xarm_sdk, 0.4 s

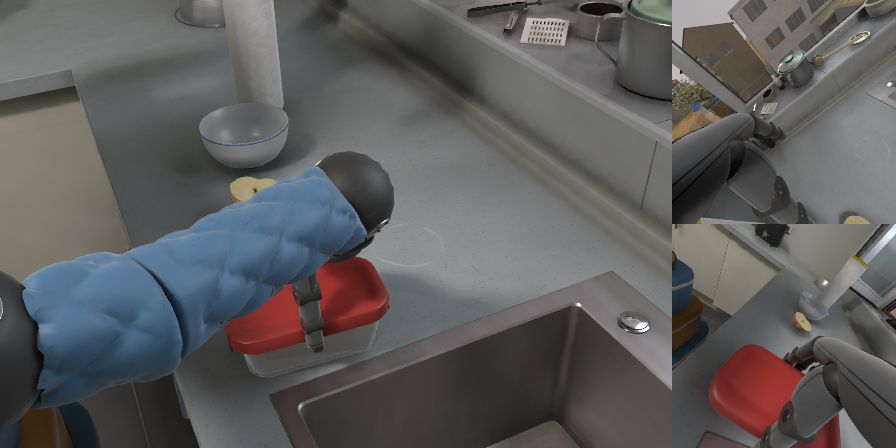R 439 -264 70, -5 3 -100, 14 99 3, 96, tips 17 -10 123, 29 104 124, 6 101 125, -17 101 121. L 542 9 330, 0 0 -100, -100 0 0, 96, tips 17 13 122, 29 -106 123, 6 -107 125, -18 -107 121. Camera 267 -809 566, 30 76 -58, 91 -40 -5
right.set_servo_cartesian([439.5, -263.9, 69.6, 178.5, -2.9, 172.3])
right.set_gripper_position(850)
right.move_thumb(16.8, -10.4, 122.6)
right.move_index(28.9, 104.0, 124.2)
right.move_middle(5.6, 100.7, 125.0)
right.move_ring(-17.4, 100.9, 121.3)
left.set_servo_cartesian([542.5, 8.8, 330.2, 179.9, 0.1, -89.9])
left.set_gripper_position(850)
left.move_thumb(16.9, 12.6, 122.0)
left.move_index(29.1, -106.0, 123.5)
left.move_middle(5.6, -106.9, 124.6)
left.move_ring(-18.0, -107.0, 121.0)

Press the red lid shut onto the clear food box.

right.set_servo_cartesian([439.9, -263.6, 71.5, 178.5, -2.8, 172.2])
right.set_gripper_position(716)
right.move_thumb(17.8, 18.3, 126.5)
right.move_index(27.9, 90.0, 127.2)
right.move_middle(5.6, 91.7, 125.0)
right.move_ring(-17.4, 96.5, 122.1)
left.set_servo_cartesian([542.5, 8.9, 330.1, 179.9, 0.1, -89.9])
